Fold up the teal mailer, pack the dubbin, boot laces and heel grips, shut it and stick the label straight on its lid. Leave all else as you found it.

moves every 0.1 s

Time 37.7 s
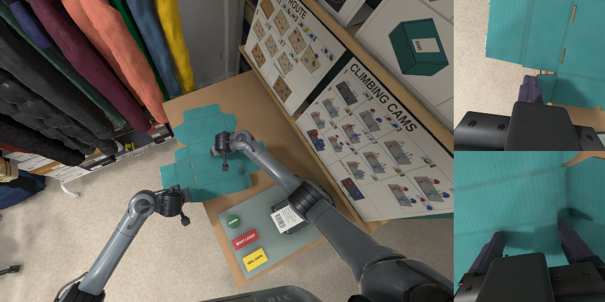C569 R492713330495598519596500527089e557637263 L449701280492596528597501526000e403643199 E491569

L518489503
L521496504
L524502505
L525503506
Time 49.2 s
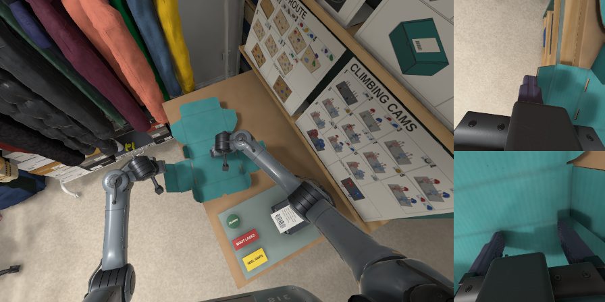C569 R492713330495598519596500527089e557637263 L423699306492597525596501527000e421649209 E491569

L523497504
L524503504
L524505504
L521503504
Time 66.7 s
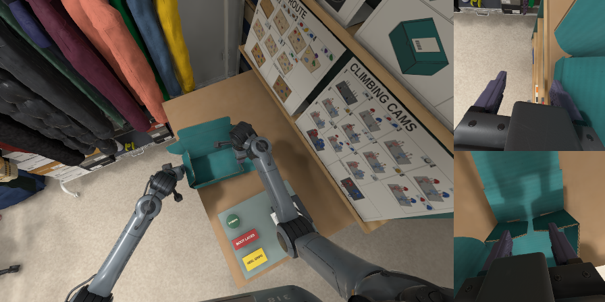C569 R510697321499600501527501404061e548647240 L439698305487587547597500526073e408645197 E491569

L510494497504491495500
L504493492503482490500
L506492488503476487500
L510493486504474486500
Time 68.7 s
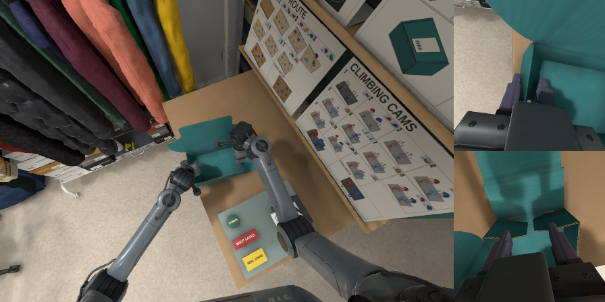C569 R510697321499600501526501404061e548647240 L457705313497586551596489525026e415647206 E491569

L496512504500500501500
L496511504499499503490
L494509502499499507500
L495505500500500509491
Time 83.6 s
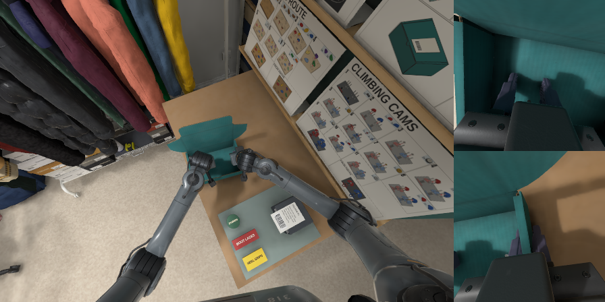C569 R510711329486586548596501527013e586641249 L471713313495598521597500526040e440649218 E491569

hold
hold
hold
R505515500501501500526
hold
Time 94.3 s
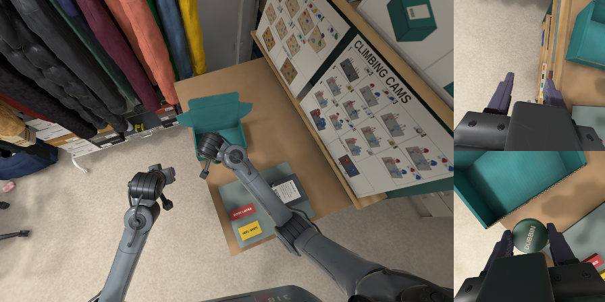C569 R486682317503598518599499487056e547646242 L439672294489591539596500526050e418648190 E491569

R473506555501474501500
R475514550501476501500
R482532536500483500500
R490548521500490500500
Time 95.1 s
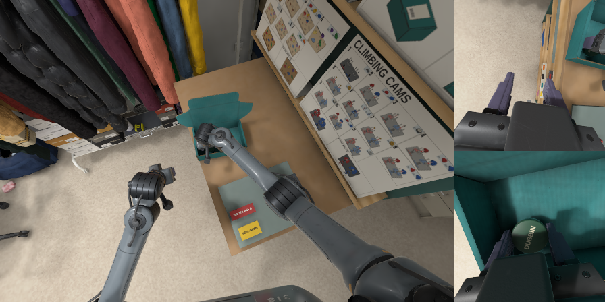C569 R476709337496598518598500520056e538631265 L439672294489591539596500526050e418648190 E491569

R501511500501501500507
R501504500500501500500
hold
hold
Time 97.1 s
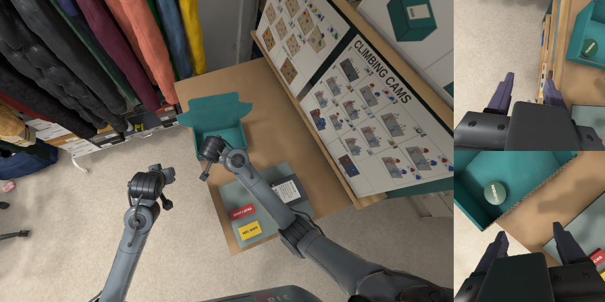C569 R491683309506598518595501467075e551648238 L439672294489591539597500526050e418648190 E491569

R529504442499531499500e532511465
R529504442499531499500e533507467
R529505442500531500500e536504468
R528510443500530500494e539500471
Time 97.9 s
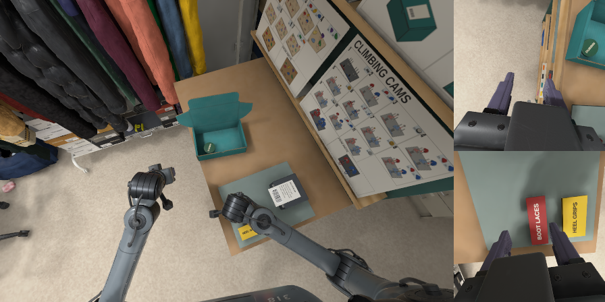C569 R514696262517598507537500407064e583649214 L439672294489591539597500526050e418648190 E491569

R504508492
hold
hold
R500514501500499500500
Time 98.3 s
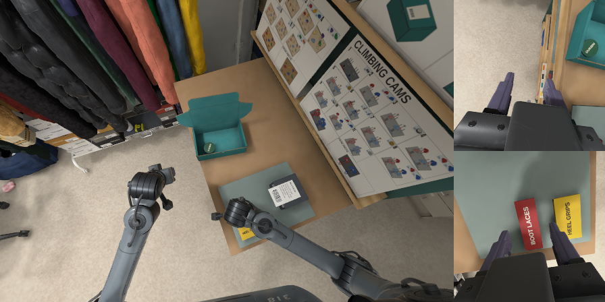C569 R515698260518598506534500406064e585649214 L439672294489591539596500526050e418648190 E491569

R500528501500498500500
R501530501
R501523500
R500513500
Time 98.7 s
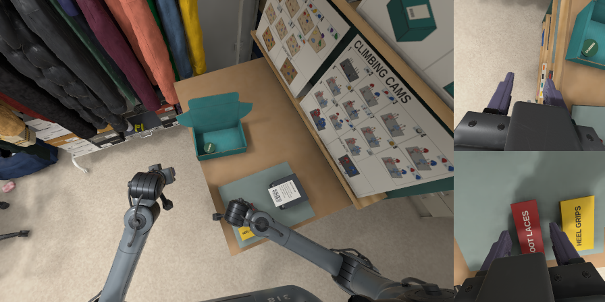C569 R515709260519598506535500406064e585648215 L439672294489591539596500526050e418648190 E491569

hold
hold
R500500500500500501460
R500500500500500501460
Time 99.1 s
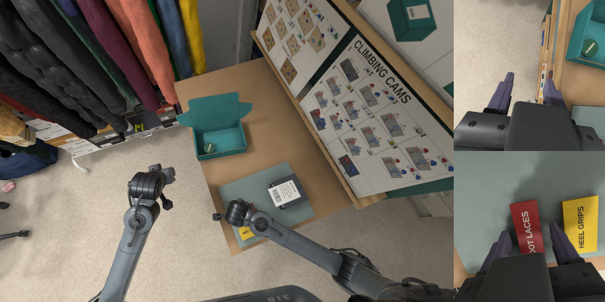C569 R515711260518598507535500406064e586648215 L439672294489591539596500526050e418648190 E491569

R500500500500500500460
hold
hold
R500500500500500500460
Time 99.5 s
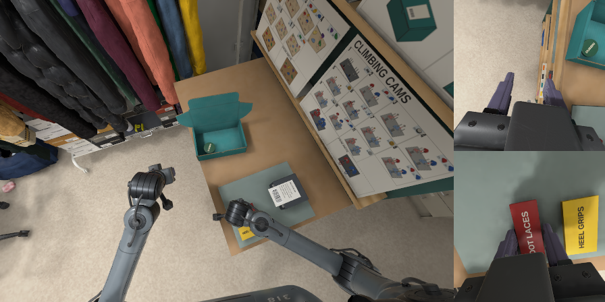C569 R515710260518598507535500406039e586648215 L439672294489591539596500526050e418648190 E491569

R500500500500500500460
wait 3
R500499500
R500494500
R500487500
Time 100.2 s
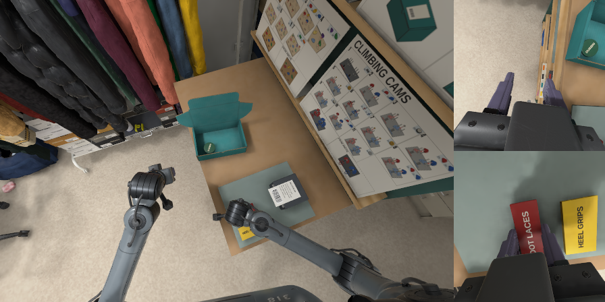C569 R515709260518598507535500406038e586648215 L439672294489591539596500526050e418648190 E491569

R500477500
R500471500
R500480500
hold
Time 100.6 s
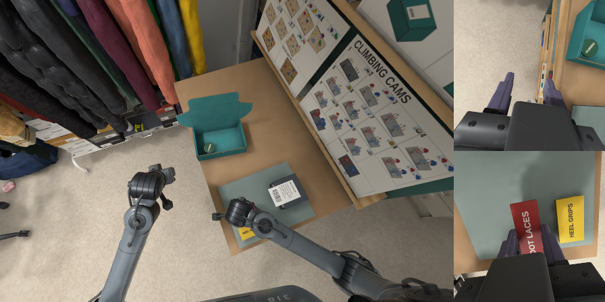C569 R515700260517598507535500406038e585648214 L439672294489591539596500526050e418648190 E491569

hold
hold
R494482521500490500500e485504503
R487464543500480500500e470507509
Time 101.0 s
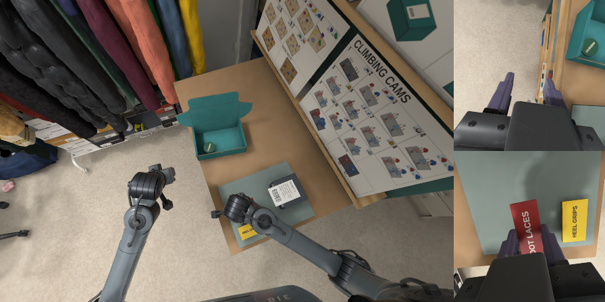C569 R514694266517598508545500411038e583649215 L439672294489591539596500526050e418648190 E491569

R482460554502475503500e465507512
R482467556503473505500
R482480559502471502500
R480491563502470498500
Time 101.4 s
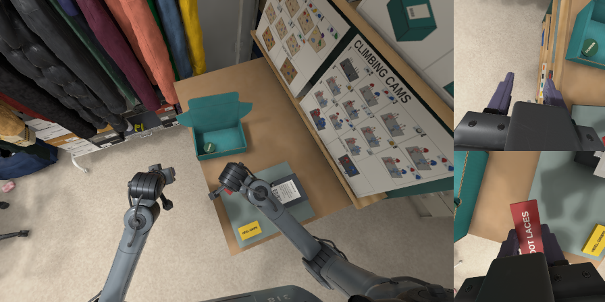C569 R507683288509599515574504432038e567651221 L439672294489591539596500526050e418648190 E491569

R479496565501470495500
R480497565499470495500
R480499565499471498500
R479502565500471501500
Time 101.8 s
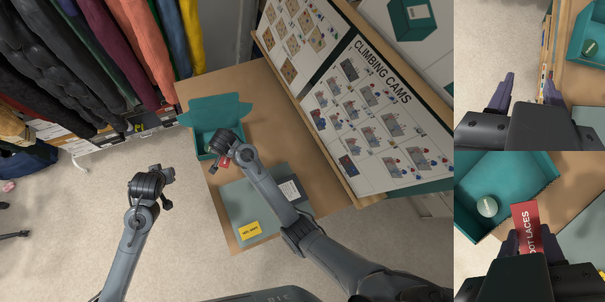C569 R498682317507598517596499471038e551647241 L438672294489591540596500526050e418648190 E491569

R479505564501470501500
R480509561501471501500
R484525549501477501500
R489543535501484501500
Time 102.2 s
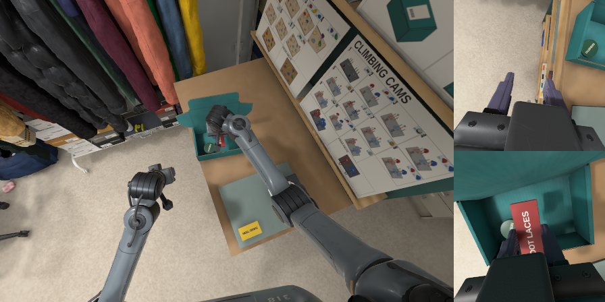C569 R489690344497598518599500515038e544636261 L439672294489591540596500526050e418648190 E491569

R496554518501492500500
R501552506e500488515
R502541500e499492509
R503527500500500500510
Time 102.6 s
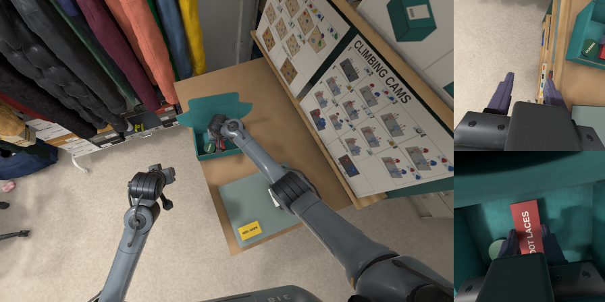C569 R488708347497598519598500520038e543630269 L439672294489591539596500526050e418648190 E491569

R502514500500500500507
hold
hold
hold
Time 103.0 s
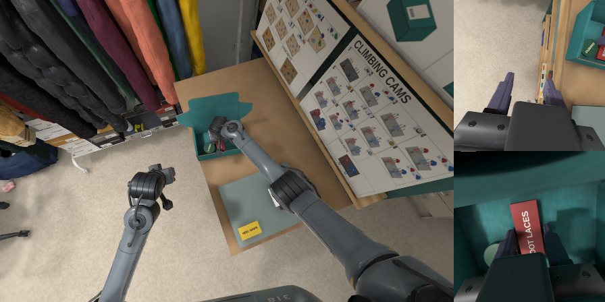C569 R489712347497598519598500520045e542629270 L439672294489591539596500526050e418648190 E491569

hold
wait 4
R500490500
R500478500
R500460500
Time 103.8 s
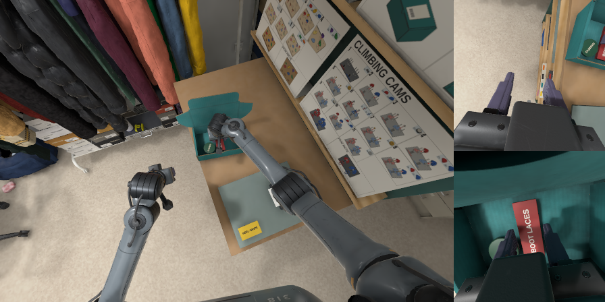C569 R488707347496598519598500520045e544630269 L439672294489591539596500526050e418648190 E491569

R501447497500501500507
R506449483500507500500
R513460465499514500518
R518477448499519500500
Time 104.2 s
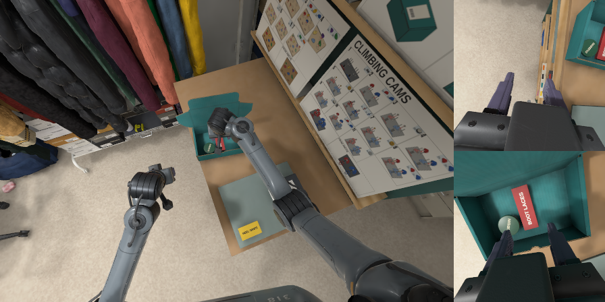C569 R492684336498598519600501506063e545638258 L439672294489591539597500526050e418648190 E491569

R521490439500523499510
R522498435499525499500
R522501435499525500500
R521502435499525500500
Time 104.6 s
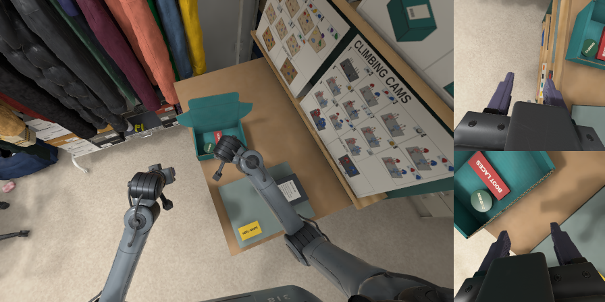C569 R501683308505598519595501469068e554649235 L439672294489591539596500526050e419648190 E491569

R522503434499525499500e532509458
R521504434499525499500e534505461
R521504434499525500504e537501464
R522504434500525500500e540498467
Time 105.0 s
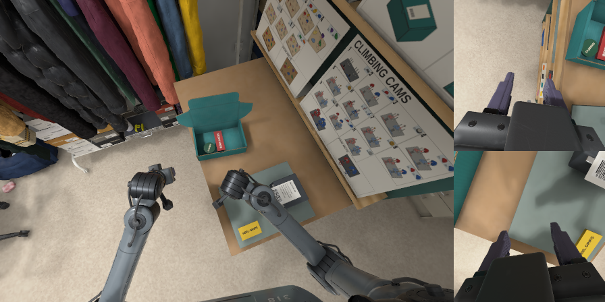C569 R509684283511598516580500440068e570651218 L439672294489591539597500526050e418648190 E491569

R522505434500525500505
R521511435499524500500
R520518437499524500500
R518528441499522500500
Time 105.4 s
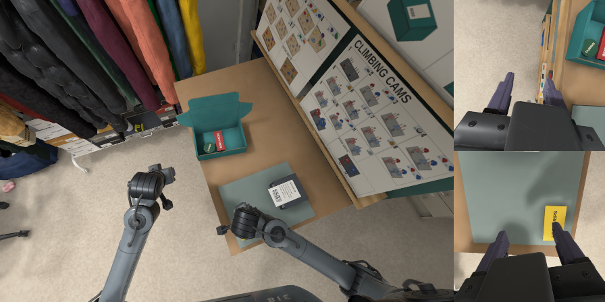C569 R518688255516598511554501416073e589647208 L439672294489591539597500526050e418648190 E491569

R516534449499519500500
R510524469499512500500
R504509489
hold
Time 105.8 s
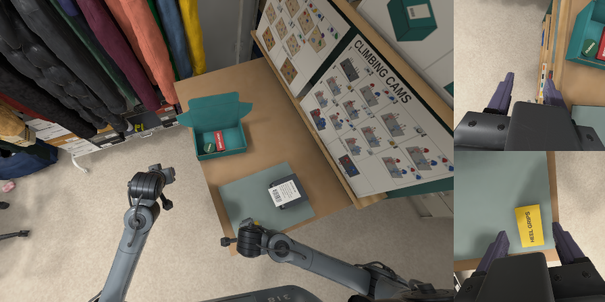C569 R523698241517598508537501407073e599643208 L439672294489591539596500526050e418648190 E491569

hold
R499514500500501500500
R498528501500502500500
R499530501
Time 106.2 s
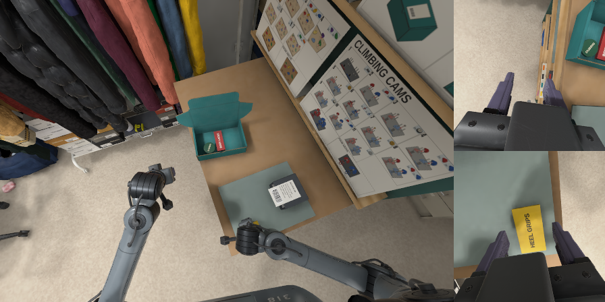C569 R522705241518598507536500407073e598644209 L439672294489591539596500526050e418648190 E491569

R500524500
R501513500
hold
hold
R500500500500500500460
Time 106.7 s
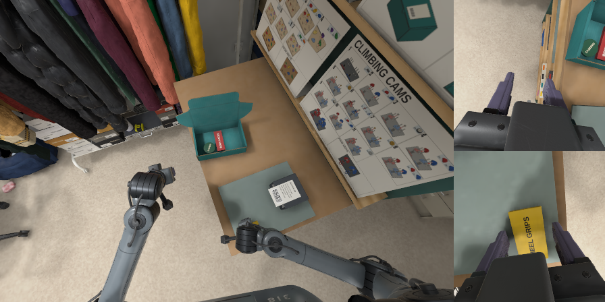C569 R523710241518598507536500407073e598644211 L439672294489591539596500526050e418648190 E491569

R500500500500500500460
R500500500500500500460
R500500500500500500460
R500500500500500500460
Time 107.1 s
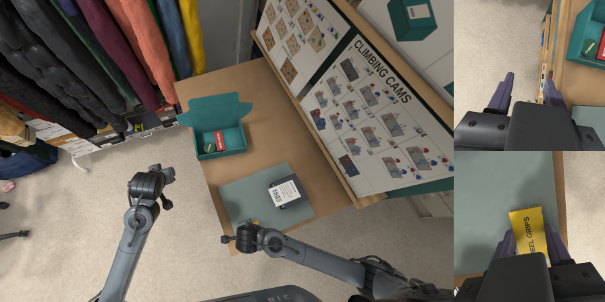C569 R523710241518598507536500407048e598644211 L439672294489591539596500526050e418648190 E491569

R500500500500500500490
R500500500500500500490
R500500500500500500490
R500499500
R500494500
R500487500
R500477500
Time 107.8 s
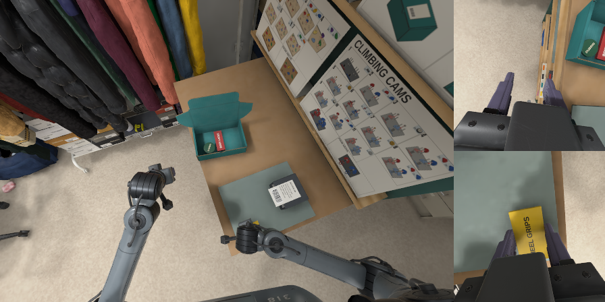C569 R523708242517598507536500407048e598644211 L439672294489591539596500526050e418648190 E491569

R500472500e496500488
R500481500e496501491
Re498501498
hold
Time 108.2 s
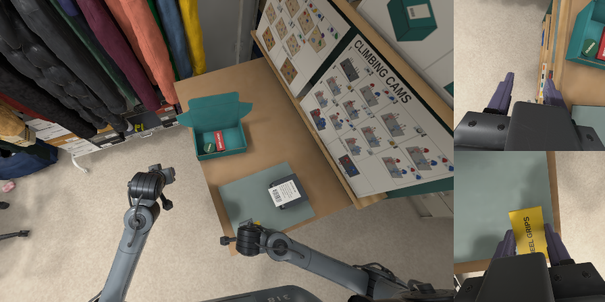C569 R522699241518598507536500407048e598644207 L439672294489591539596500526050e418648190 E491569

R500500500
R499497504500499500500
R496483524500492500500
R492468545500483500500
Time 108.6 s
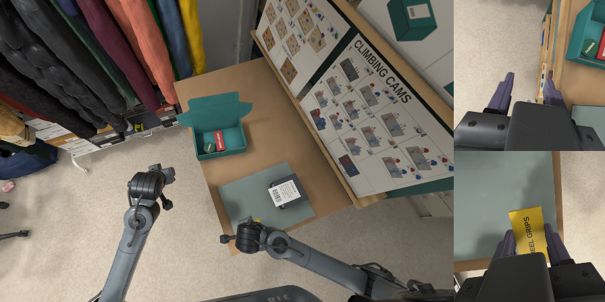C569 R522698243518598507538500407048e595645207 L439672294489591539596500526050e418648190 E491569

R489464555503476503500
R489468559507472506500
R490478563506471505500
R488489566504472502500
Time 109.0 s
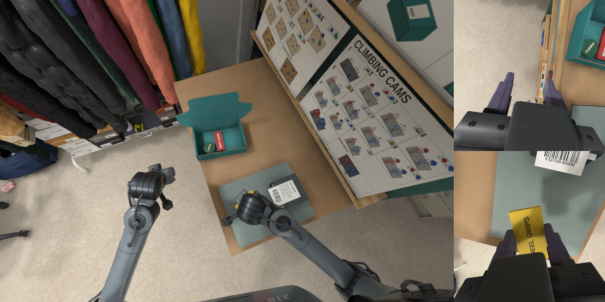C569 R518684268507598518569508428048e584649208 L439672294489591539596500526050e418648190 E491569

R486495567501474498500
R488497568499476496500
R488498568497477495500
R487499568498478495500
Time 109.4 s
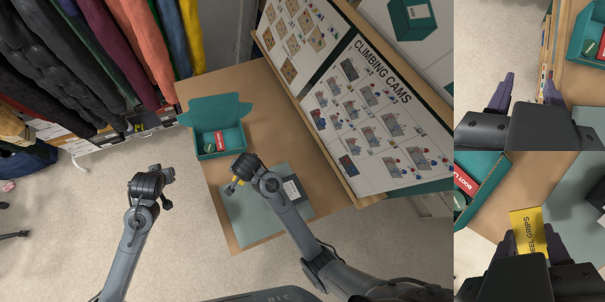C569 R512682301503598518593504463048e562651222 L439672294489591539596500526050e418648190 E491569

R486500568500478496500
R487502567501477498500
R487505567501476499500
R488509565501476500500
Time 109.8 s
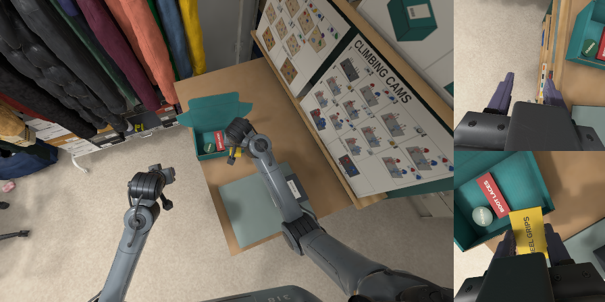C569 R507683330501598518600500497048e551645245 L439672294489591539596500526050e418648190 E491569

R490524554501480500500
R492541538501485500500e505478541
R496552519
R501553506500498501500
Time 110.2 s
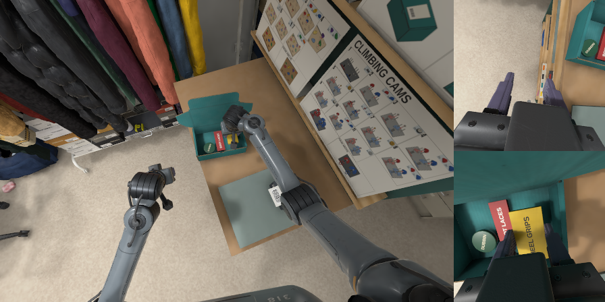C569 R503698348497598519598499519048e551636263 L439672294489591540596500526050e418648190 E491569

R502544499
R502528500501500500510
R502513500501501500507
R501504499
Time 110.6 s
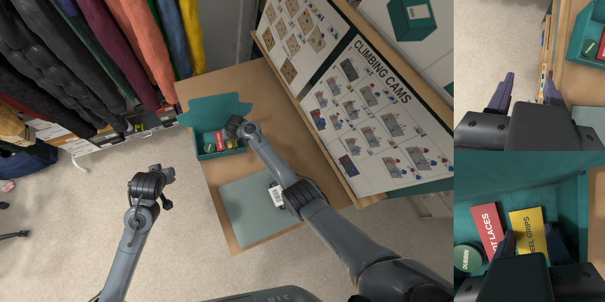C569 R504712348496598519598500520055e552635265 L439672294489591539596500526050e418648190 E491569

R500501500500500500500
hold
hold
hold
hold
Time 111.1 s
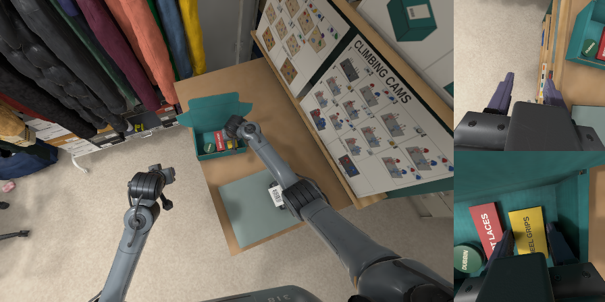C569 R504712348496598519598500520055e552635265 L439672294489591539596500526050e418648190 E491569

R500492500
R500482500
R500467500
R501454499
